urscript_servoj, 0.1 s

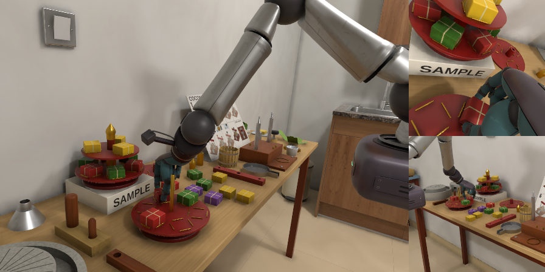R joints -10 58 25 96 81 -43 -41, 584 195 58, 7 12 -99, 86 -52 0, 23, tips 15 21 124, 15 72 125, 6 45 63, -10 43 56, -22 42 51. Torso joints 728. Base. Camera 136 725 395, 50 -83 -25, -84 -53 7
servoj([-0.1679, 1.0103, 0.4276, 1.6783, 1.4109, -0.7522, -0.7093])
rq_move(195)
set_thumb([0.015, 0.021, 0.124])
set_index([0.015, 0.072, 0.125])
set_middle([0.006, 0.045, 0.063])
set_ring([-0.010, 0.043, 0.056])
set_little([-0.022, 0.042, 0.051])
set_torso([0.728])
set_base([0.000, 0.000, 0.0000])

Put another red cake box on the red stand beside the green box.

servoj([-0.1703, 1.0181, 0.4245, 1.6753, 1.4038, -0.7516, -0.7017])
rq_move(235)
set_thumb([0.016, 0.033, 0.122])
set_index([0.016, 0.061, 0.123])
set_ring([-0.010, 0.044, 0.055])
set_little([-0.021, 0.041, 0.052])
